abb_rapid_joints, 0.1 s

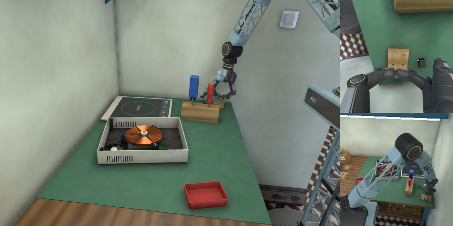R joints 61 44 2 109 6 24 -49, 397 -543 60, 8 -2 -100, 96 -28 8, 1, tips 0 -14 158, 30 105 172, 0 10 160, -30 95 176. Torso joints 562. Base. Camera 685 741 557, 0 -90 -43, -100 -2 4
MoveAbsJ [60.9,44.3,1.6,109.2,5.9,23.6,-48.8], vmax, fine, tool0;
g_MoveTo 1.0;
Set_thumb [0.0,-14.3,158.3];
Set_index [30.3,104.6,172.4];
Set_middle [0.0,10.0,160.5];
Set_ring [-30.3,94.9,176.2];
Set_torso [561.6];
Set_base [0.0,0.0,0.0];

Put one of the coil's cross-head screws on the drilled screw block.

MoveAbsJ [61.0,44.8,1.5,109.4,6.1,22.8,-48.6], vmax, fine, tool0;
g_MoveTo 0.0;
Set_thumb [0.0,-8.0,154.5];
Set_index [30.3,108.5,169.5];
Set_middle [0.0,-0.1,154.5];
Set_ring [-30.3,94.6,176.3];
